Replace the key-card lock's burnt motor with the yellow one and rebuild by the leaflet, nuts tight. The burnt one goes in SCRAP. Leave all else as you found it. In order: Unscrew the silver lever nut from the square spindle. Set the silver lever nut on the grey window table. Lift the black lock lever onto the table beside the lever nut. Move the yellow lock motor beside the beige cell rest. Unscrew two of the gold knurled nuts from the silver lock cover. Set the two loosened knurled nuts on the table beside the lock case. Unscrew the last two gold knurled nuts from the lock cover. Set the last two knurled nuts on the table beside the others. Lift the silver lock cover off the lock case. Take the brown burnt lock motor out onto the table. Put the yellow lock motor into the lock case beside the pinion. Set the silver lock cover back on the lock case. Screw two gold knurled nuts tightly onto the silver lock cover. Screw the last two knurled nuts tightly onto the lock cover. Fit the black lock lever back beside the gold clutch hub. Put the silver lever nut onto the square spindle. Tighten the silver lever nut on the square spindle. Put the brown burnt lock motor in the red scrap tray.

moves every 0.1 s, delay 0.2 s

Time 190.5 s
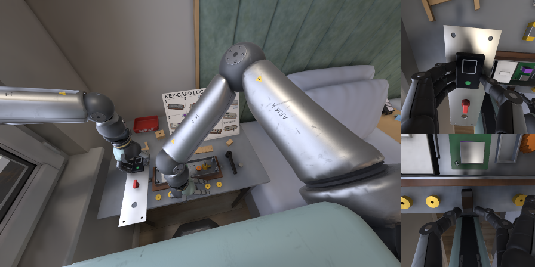C550 R483658294503600501596496527024t500478645i523601631m500520647r477598634e522535325 L431634317499600494598502519043t500531644i523470646m500470646r477470646e382525281

R501494499
R501483499
R501470500
R501459502 Lt500467488i500516497
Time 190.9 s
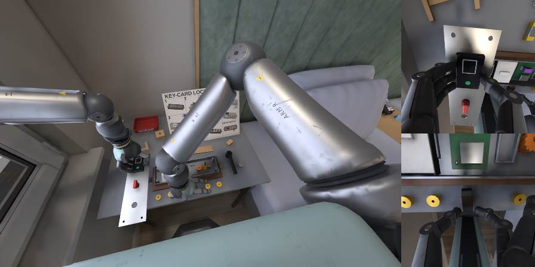C550 R483656293503600501596496527024t500478645i523602629m500520647r477602629e523534325 L431634317499600494598502519043t500531644i523470646m500470646r477470646e382525281

R498457511
R494463525
R490476539
R487489547e508492499
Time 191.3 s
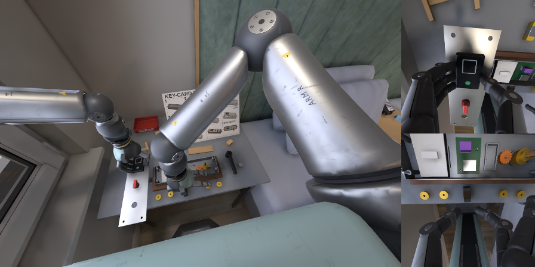C550 R482639297503600502596497527025t500478645i523602629m500520647r477602629e529522324 L431634317499600494598502519043t500531644i523470646m500470646r477470646e382525281

R488497546500507500500e503501501
R491499537501520501500
R493499529501532501500
R495500523501542502500
